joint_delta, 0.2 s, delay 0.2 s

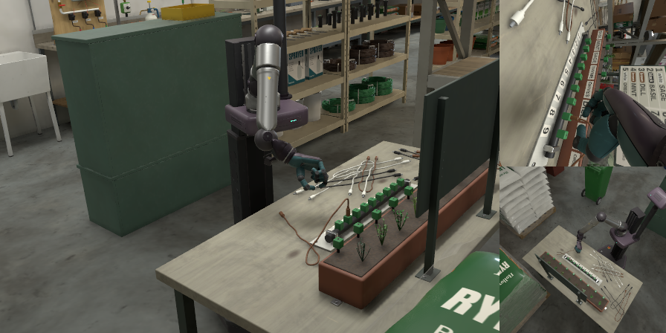R joints 19 52 -8 94 -94 -57 -17, 622 -82 125, 70 1 -71, -1 100 0, 6, tips 18 32 106, 18 62 108, 6 43 74, -10 41 66, -21 39 60. Torso joints 740. Base. Camera 1933 -892 845, -85 37 -38, 42 91 -6

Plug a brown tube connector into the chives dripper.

R448508413411326449815500t500500500m500500500r500500500l500500500
